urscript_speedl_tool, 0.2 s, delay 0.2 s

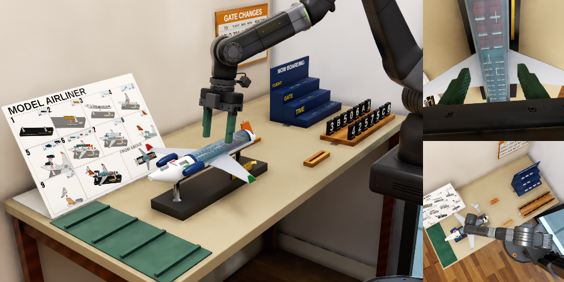R -1 452 1226, -13 98 -15, 76 0 -65, 66. Base. Camera 596, -1 36 93, 100 4 0

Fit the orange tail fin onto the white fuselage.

speedl(in_tool([0.106, -0.065, -0.025, 0.15, 0.23, 1.18]), a=5)
rq_move(102)
set_base([0.000, 0.000, 0.00])
